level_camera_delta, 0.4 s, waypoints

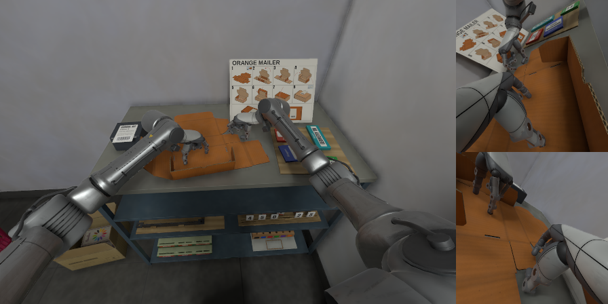R 41 559 698, -24 97 10, -88 -26 39, 17, tips 16 28 122, 18 74 123, 7 47 81, -11 43 71. L -128 552 554, 0 100 1, -76 1 -65, 57, tips 10 0 134, 16 -99 136, 7 -48 68, -11 -46 61. Base. Head -19 44. Camera 1410, 0 69 72, 100 0 0

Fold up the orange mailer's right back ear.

R489506500500500500500t500500500i500499500m500500500r500500500 L498518498498500500485t500488501i501511501m500500500r500501500 B500500500 E501500
